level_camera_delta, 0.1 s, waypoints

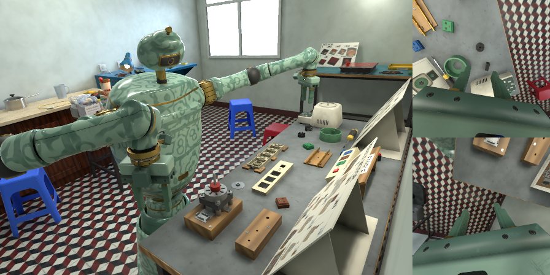R -153 373 499, 0 100 -1, 98 0 -17, 56. L 485 383 1296, 0 100 2, -24 -2 97, 46. Base. Camera 581, -3 39 92, 100 8 0

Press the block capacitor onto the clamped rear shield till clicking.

R501499502501500500500 L502502502500502500500 B502542501
